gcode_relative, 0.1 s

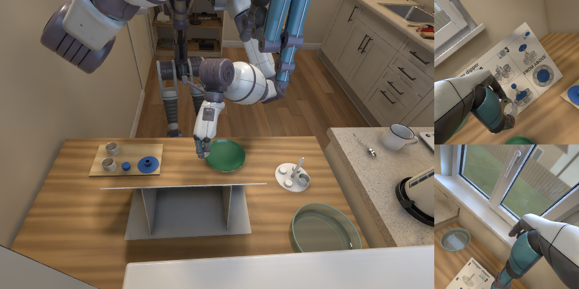R 766 4 601, 0 0 -100, 100 0 0, 83, tips 21 -14 152, 22 125 154, 9 55 93. L 594 -42 179, -1 0 -100, -93 37 1, 24, tips 21 -27 153, 22 -86 155, 8 -56 78. Base. Camera 1060 -165 761, -61 23 -76, 28 96 6

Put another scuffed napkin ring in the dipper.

T2 G91 G1 X12.8 Y18.7 Z2.8 A0.2 B-0.4 C3.2 S8.6
